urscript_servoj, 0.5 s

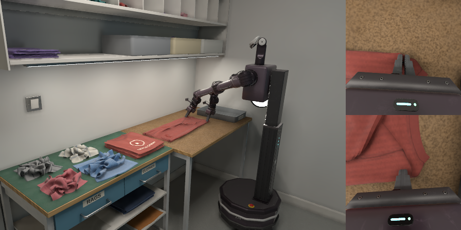R joints 74 19 -103 88 -65 -28 156, 481 -39 819, 25 0 -97, 1 -100 0, 0. L joints 66 -18 -82 8 -37 -26 100, 706 -32 819, 50 0 -86, 0 -100 0, 5. Torso joints 776. Base. Camera -539 2028 1517, 54 -79 -28, -82 -57 3
servoj([1.2859, 0.3331, -1.8058, 1.5425, -1.1277, -0.4955, 2.7221]) # right
rq_move(255) # right
servoj([1.1547, -0.3194, -1.4332, 0.1445, -0.6498, -0.4531, 1.7383]) # left
rq_move(243) # left
set_torso([0.776])
set_base([0.000, 0.000, 0.0000])

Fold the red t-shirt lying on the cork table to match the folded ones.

servoj([1.3049, 0.3225, -1.7586, 1.4974, -1.2043, -0.3857, 2.7141]) # right
rq_move(185) # right
servoj([1.1509, -0.3214, -1.4232, 0.1333, -0.6447, -0.4572, 1.7238]) # left
rq_move(239) # left
set_base([0.000, 0.000, -0.0005])
